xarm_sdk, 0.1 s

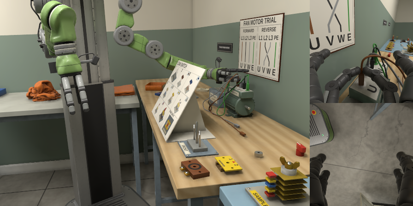R 552 -262 195, 8 6 -99, 98 -20 7, 126, tips 18 -74 147, 18 74 147, -18 74 147, -18 -74 147. L 468 558 183, 100 3 2, 3 -100 -1, 117, tips 18 67 147, 18 -66 146, -18 -8 145, -18 9 145. Base. Camera 1324 -475 381, -82 52 -24, 55 84 -4
right.set_servo_cartesian([552.2, -262.0, 194.6, 175.9, -4.3, 79.0])
right.set_gripper_position(850)
right.move_thumb(18.4, -73.9, 146.7)
right.move_index(18.4, 73.7, 146.7)
right.move_middle(-18.4, 73.7, 146.7)
right.move_ring(-18.4, -73.7, 146.7)
left.set_servo_cartesian([467.9, 557.7, 182.7, -11.6, -88.6, -166.5])
left.set_gripper_position(789)
left.move_thumb(18.4, 67.1, 146.9)
left.move_index(18.4, -65.9, 146.4)
left.move_middle(-18.4, -7.9, 144.7)
left.move_ring(-18.4, 9.3, 144.8)
base.move(0.0, 0.0, 0.0)

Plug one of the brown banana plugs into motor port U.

right.set_servo_cartesian([554.5, -259.2, 194.7, 176.0, -4.1, 79.0])
right.move_ring(-18.4, -73.6, 146.7)
left.set_servo_cartesian([467.9, 556.1, 180.6, 69.6, -89.5, -247.9])
left.set_gripper_position(785)
left.move_index(18.4, -65.4, 146.3)
left.move_middle(-18.4, 11.8, 133.6)
left.move_ring(-18.4, -10.2, 134.4)
base.move(0.0, 0.1, 0.0)
